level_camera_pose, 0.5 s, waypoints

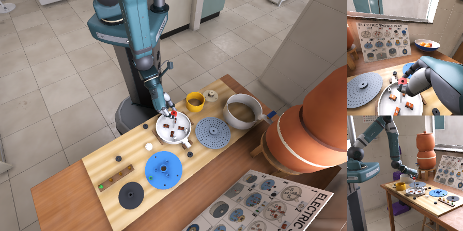R 9 584 367, 58 81 -8, -14 0 -99, 8, tips 15 31 124, 15 65 125, 6 44 63. Base. Camera 748, 1 86 52, 100 -2 0
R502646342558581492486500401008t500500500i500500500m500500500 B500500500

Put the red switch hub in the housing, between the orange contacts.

R503659342558581492486500401000t501513495i502486495
